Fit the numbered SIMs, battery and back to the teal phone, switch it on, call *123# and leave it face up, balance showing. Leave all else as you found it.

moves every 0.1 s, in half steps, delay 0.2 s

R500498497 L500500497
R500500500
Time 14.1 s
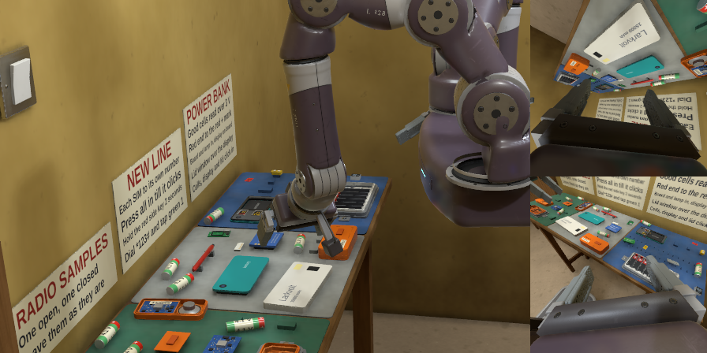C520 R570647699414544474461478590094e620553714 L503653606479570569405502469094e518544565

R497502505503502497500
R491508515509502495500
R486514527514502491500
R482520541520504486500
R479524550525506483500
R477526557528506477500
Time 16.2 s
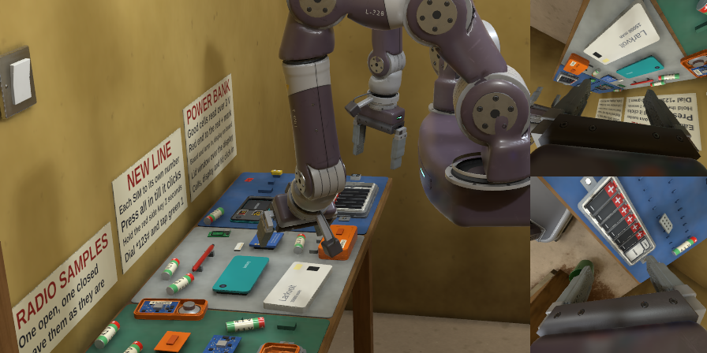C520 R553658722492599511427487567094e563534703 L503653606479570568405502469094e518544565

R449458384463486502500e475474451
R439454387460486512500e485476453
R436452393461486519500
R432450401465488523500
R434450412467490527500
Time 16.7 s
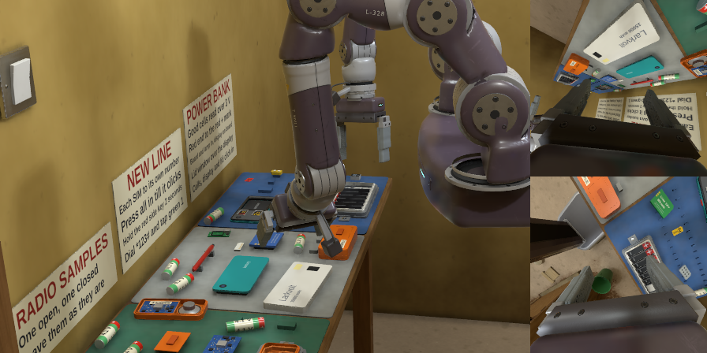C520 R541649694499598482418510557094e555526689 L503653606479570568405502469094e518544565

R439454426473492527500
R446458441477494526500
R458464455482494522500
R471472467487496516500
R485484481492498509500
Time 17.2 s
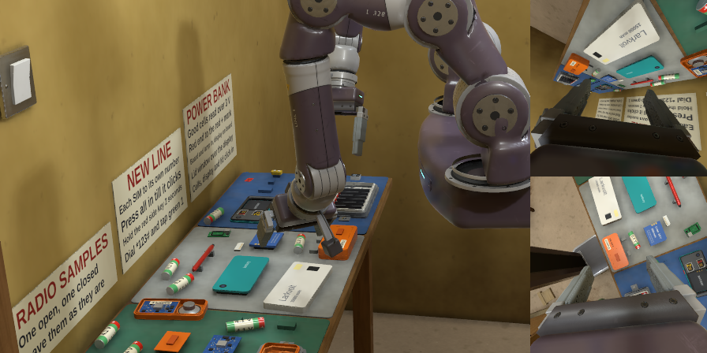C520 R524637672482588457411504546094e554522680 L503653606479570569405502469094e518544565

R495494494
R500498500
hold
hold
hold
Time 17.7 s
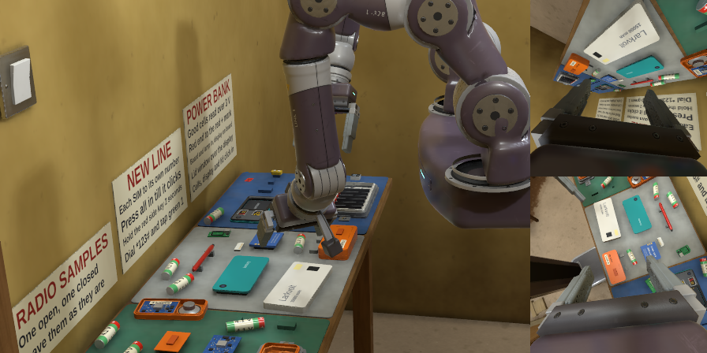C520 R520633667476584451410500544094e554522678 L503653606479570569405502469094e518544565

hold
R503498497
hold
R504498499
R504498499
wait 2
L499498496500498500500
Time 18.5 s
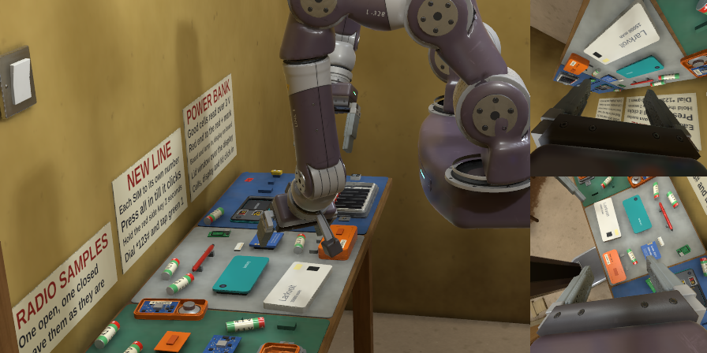C520 R520633667476584451410500544094e554522678 L503653606479570569405502469094e518544565

L490502485496492498500
L472508463489478496500
L454514431482460491500
L443518399476442486500
L444518365472426482500
L458514338470408473500e511472463
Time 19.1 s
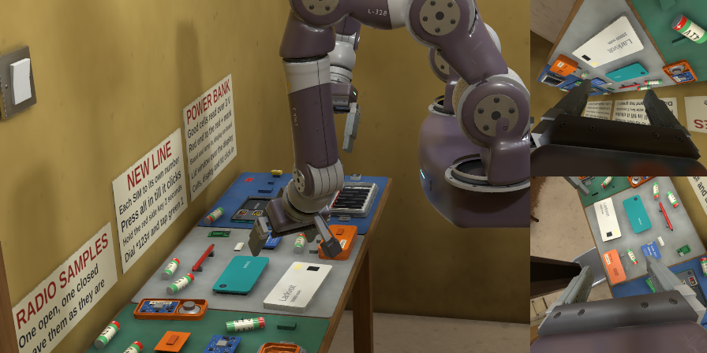C520 R520633667476584451410501544094e554521678 L498655599472575560411503454094e518542563

L485508321474392465500e514468460
R502498499e497498503 L521500320480380457500e517466458
Re506502495 L557494340492374452500
L585482374504368451500
L599474416514366450500
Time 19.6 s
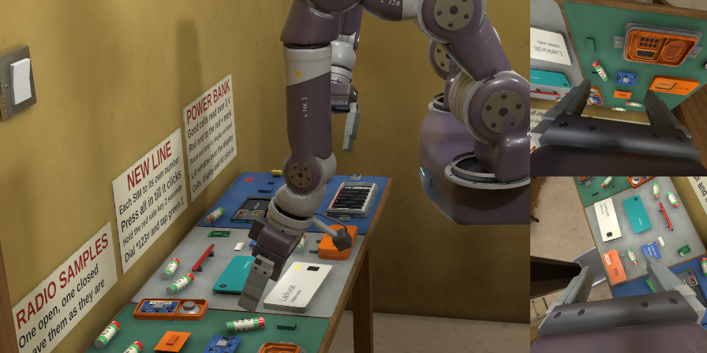C520 R520633667476584451410501544094e554521679 L491659558466593511476503403094e521536552

L592464464526368453500
L571454504541374461500e541470459
L548450536547386469500e532472463
Re498498501 L516444549549398478500e528476472
L491440549547412485500e529482479
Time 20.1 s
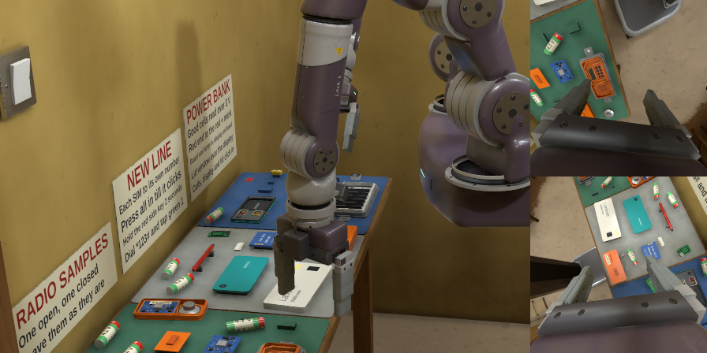C520 R520633667476584451410501544094e554521678 L512651541502599510582504443094e531527541

Re503500497 L474440541545428492500e523484481
L470446530537446498500
L474460519528462500500
L485476510517478502500
hold
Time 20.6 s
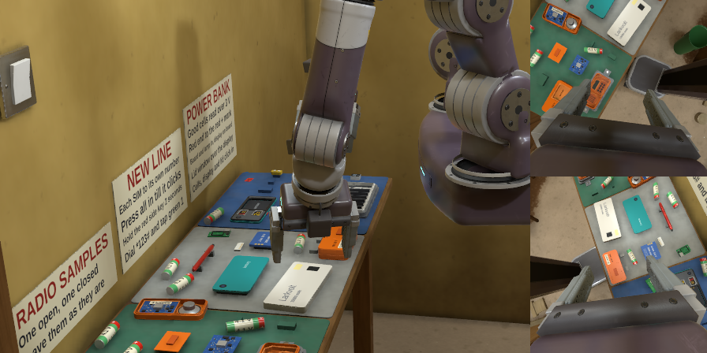C520 R520633667476584451410500544094e554521678 L509637552492588547599501514094e538522536

hold
hold
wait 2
L503496500
hold
hold
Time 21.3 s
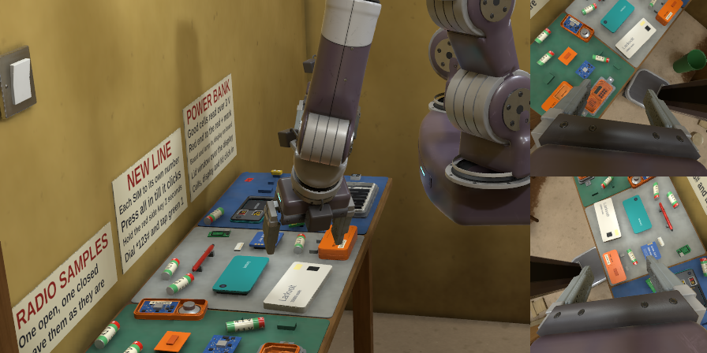C520 R520633667476584451410501544094e554521678 L507634553487584553597500524094e539521535

hold
B501497500
B505490501
B511479503
B516468504
L498500510499500498500 B520459505
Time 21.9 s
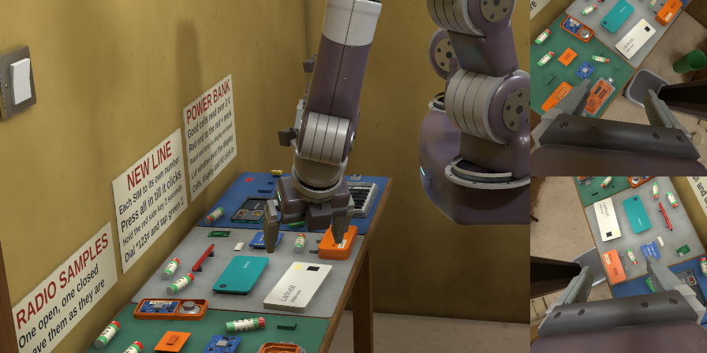C520 R520633668476584451410500544094e554521680 L507634554487584553597500524094e539521537

B524451505
L500498503 B527445506
B529442507
B530440507
B530440507
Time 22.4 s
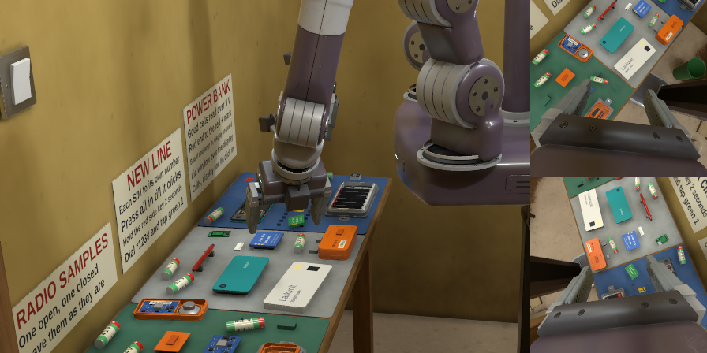C520 R510633691477584451409500542094e544521703 L499634577486584553597500525094e531521559

B529442507
B527446506
B524452506
B520459505
B516468504
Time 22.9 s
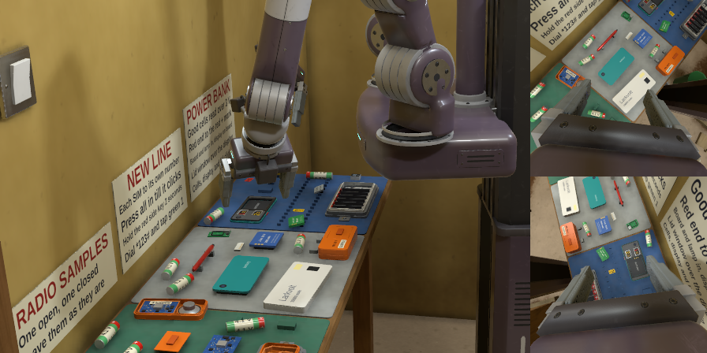C520 R495633721479584450408501540094e529521733 L487633607485584552596500528094e520521589

B511478502
B505490501
hold
hold
hold
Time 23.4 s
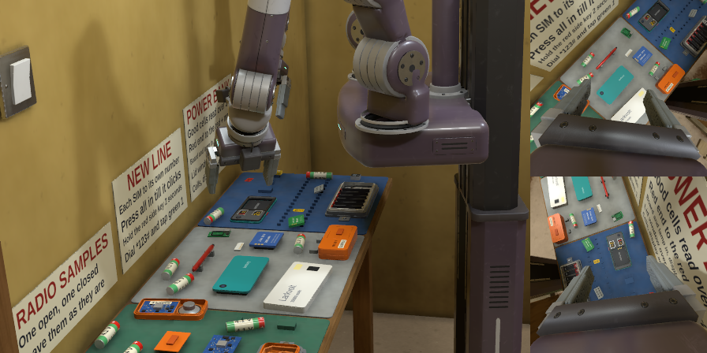C520 R488633736479584449408501539094e522521748 L481633621484584552596500529094e515521604

hold
hold
hold
hold
hold
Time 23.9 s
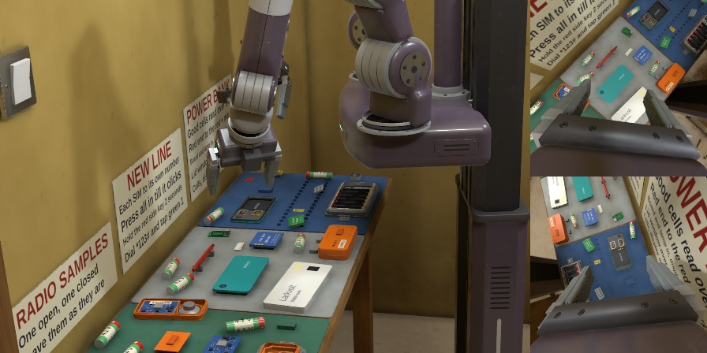C520 R488633735479584450408501539094e522521748 L482634620484584552596500529094e515521604

R500508507500502500460
R496522518498504501460
R487540534498506501460
R482556547498510501471
R480568557497512502500
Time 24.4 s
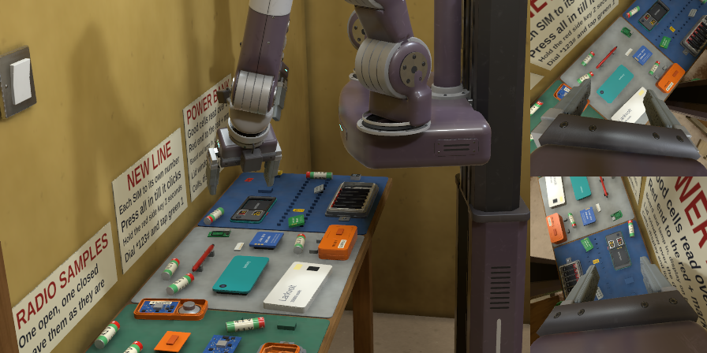C520 R488635736478584449408501540059e520523750 L482634620484584552596500529094e515521604

R479574560498514504500
R480576561498514504500
R479576562498514504500
R479576562500514503500
R479574560500514503500
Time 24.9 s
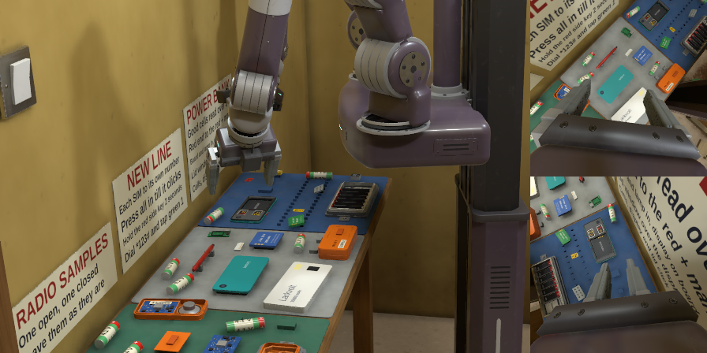C520 R482653751472581449413501549030e513541765 L482633620484584552596500529094e515521604

R482568550500512503500
R487560539500510503500
R493542525
R497526512
hold
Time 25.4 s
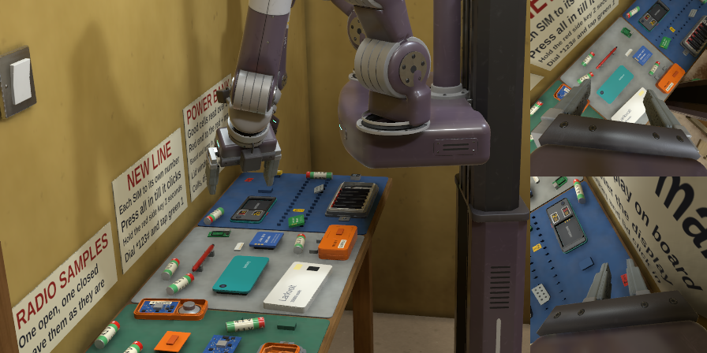C520 R477672765465580450418501558030e511561777 L482633621484584552596500529094e515521604

R500502500
hold
hold
hold
hold
hold
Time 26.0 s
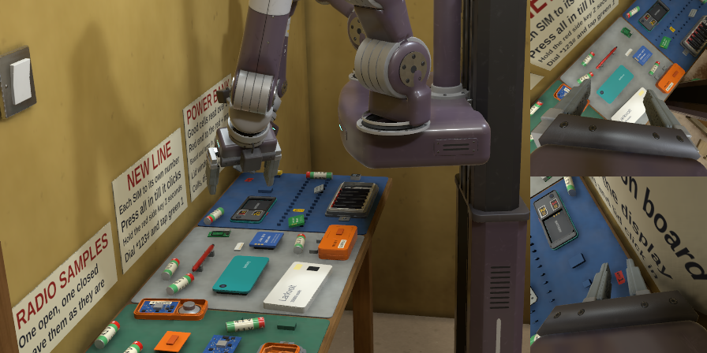C520 R476676767464580451419500559030e511565778 L482633621484584552596500529094e515521604

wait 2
R503500498500500500478
R505506496
R505510496
R505508496
R505504496
hold
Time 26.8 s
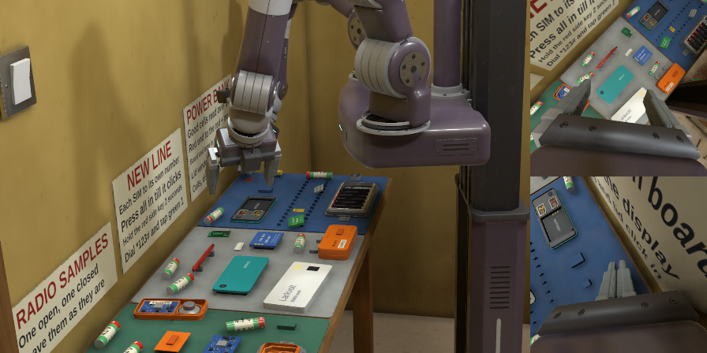C520 R477677766464580451419500559006e511566779 L482634621484584552596500529094e515521604

hold
R502498499500502500495
hold
R502498499500500500500
hold
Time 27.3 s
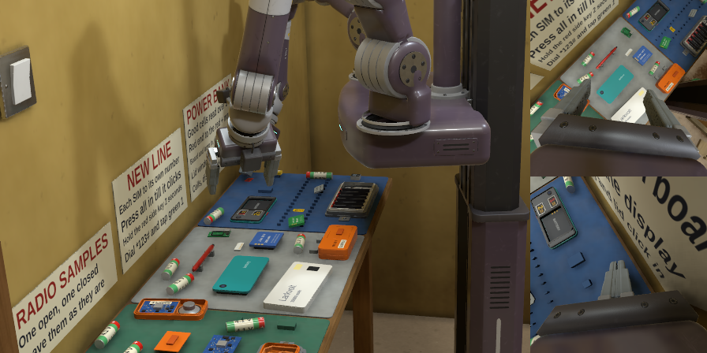C520 R477678766464580452420500559000e511566779 L482634621484584552596500529094e515521604

hold
R502500499
R502504499
R502508499
R502512499
R503510500
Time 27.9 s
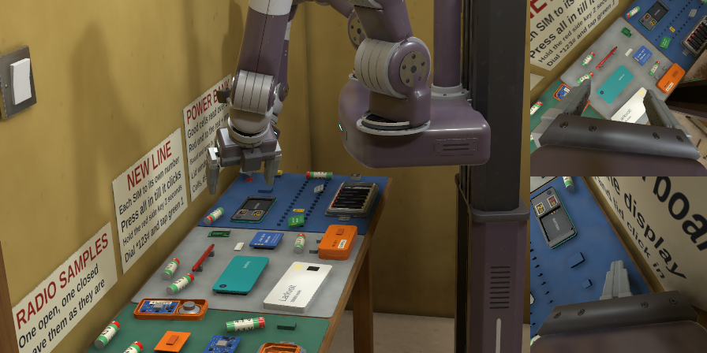C520 R477678766464580451419500559000e511567779 L482633620484584552596500529094e515521604

R503506500
hold
R502502499
hold
hold
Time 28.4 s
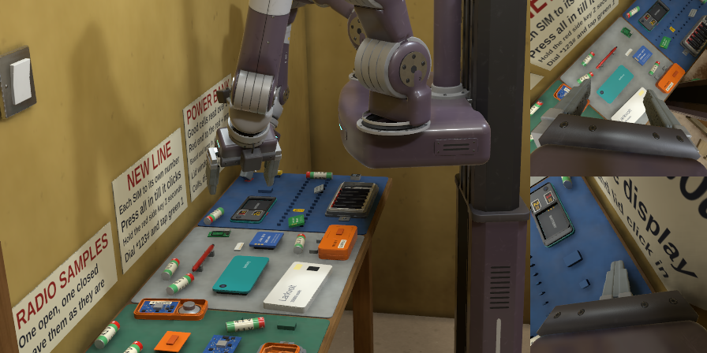C520 R477680766464580451419500559000e510569779 L482633620484584552596500529094e515521604

R504502502500498500500
R508502504
R511502509500494500500
R517502513502492499500
R519504519502490499500
R520504520500488500500
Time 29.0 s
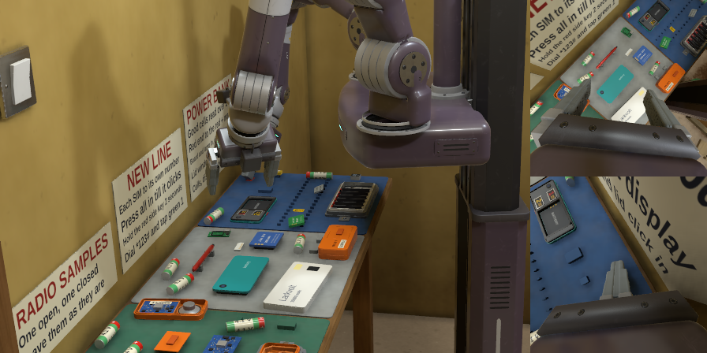C520 R478680767466579450417500556000e511569780 L482634620484584552596500529094e515521604

R520504518500488500500
R519504516502490499500
R514504512502494499500
R509504509502496499500
R506504505
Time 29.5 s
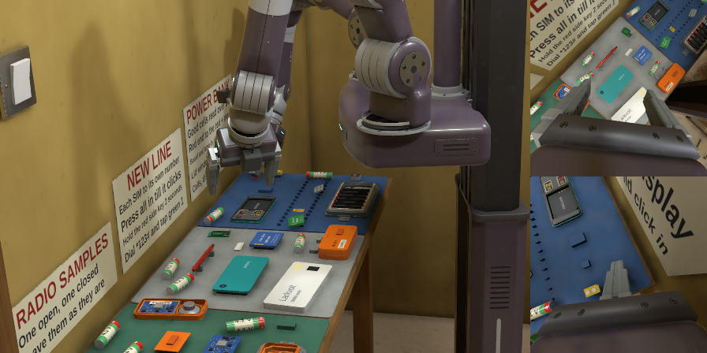C520 R482680772470579447413500549000e514570783 L482634620484584552596500529094e515521604

R505504504502498499500
hold
R503504500
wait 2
R502504503
R505504506
R506504515
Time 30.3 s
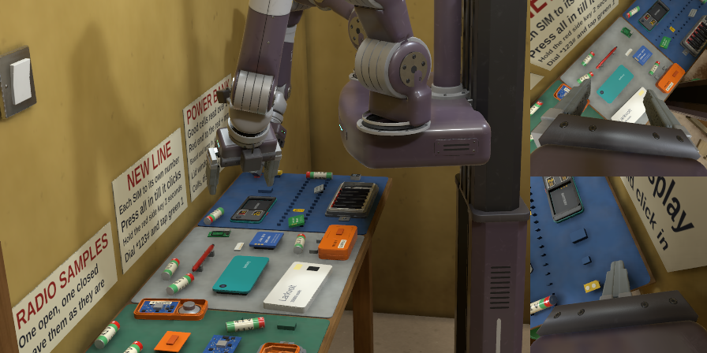C520 R483681773471579447412500547000e514571783 L482634620484584552596500529094e515521604

R507504520
R509504523
R508504521
R506504518
R504504512
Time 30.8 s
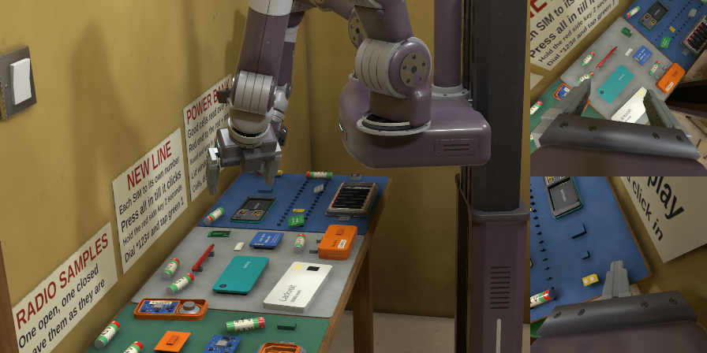C520 R484680776471579446412500547000e516572785 L482634620484584552596500529094e515521604

hold
R502504503
hold
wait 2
R501494502
R501488502502500499527
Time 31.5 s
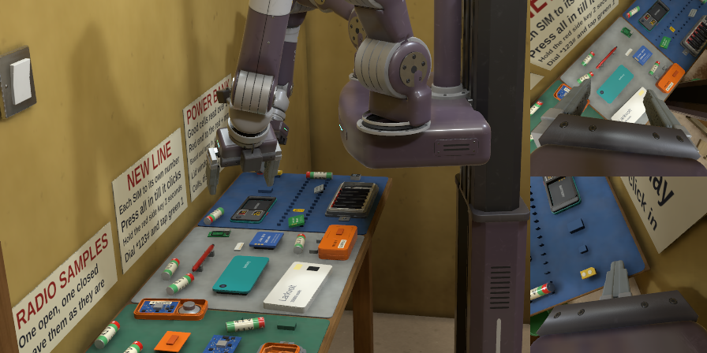C520 R485680778471579446412500547000e516572786 L482634620484584552596500529094e515521604

R502486503504494499500
R505492504506486498500
R507494507509478496500
R507494510512474496500
R505494511510476497500
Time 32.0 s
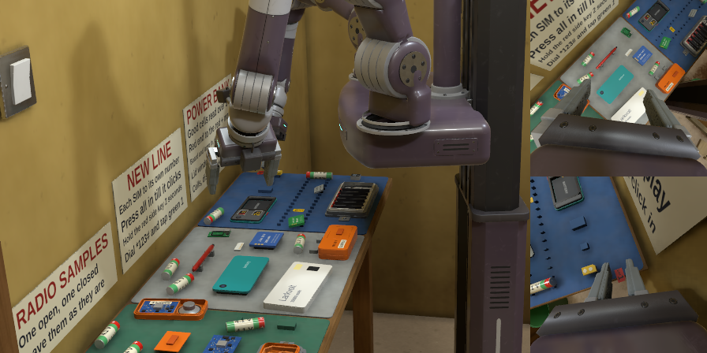C520 R485679779476582447409500541027e516570785 L482633621484584552596500529094e515521604

R505496506508482497500
R504498502
R503498500502496499500
hold
hold
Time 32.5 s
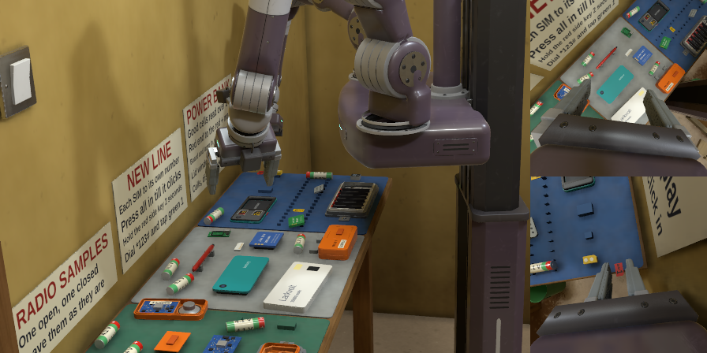C520 R486678781486586450404500527027e513568783 L482633621484584552596500529094e515521604

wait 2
R502502496500500500495
R502506496
R502510496
R502512496501500502500
R502510496
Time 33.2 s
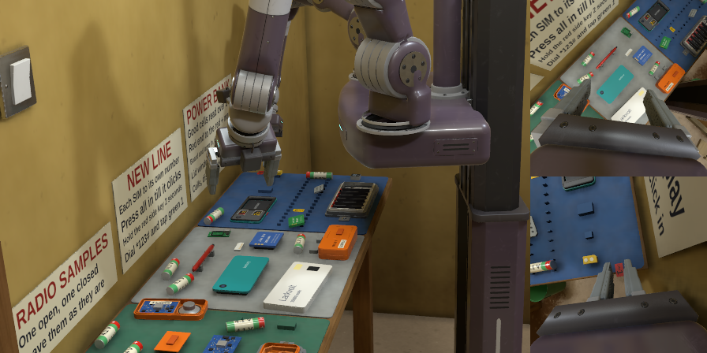C520 R486679781487586450403500526022e513569783 L482633621484584552596500529094e515521604

R502506499
hold
hold
R502498499500500500491
hold
